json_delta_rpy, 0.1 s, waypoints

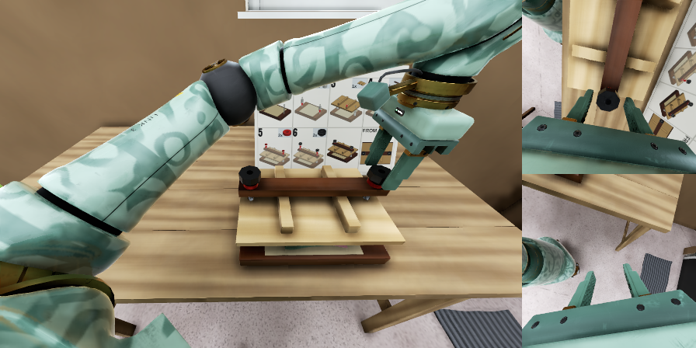R 363 -341 148, 34 25 -91, 87 -45 20, 50. L 553 4 155, 0 1 -100, 83 55 0, 56. Base. Head 34 41. Camera 234 47 356, 62 43 -66, 57 -82 0

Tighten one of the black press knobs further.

{"right": {"position": {"x": -0.6, "y": -0.4, "z": 0.4}, "rotation": {"roll": 0.0, "pitch": -0.2, "yaw": 0.1}}, "left": {"position": {"x": -0.9, "y": -0.5, "z": 0.2}, "rotation": {"roll": 0.0, "pitch": -0.1, "yaw": 15.8}}, "base": {"forward": 0.0, "left": 0.1, "turn_left": 0.0}, "head": {"pan": -0.2, "tilt": 0.0}}
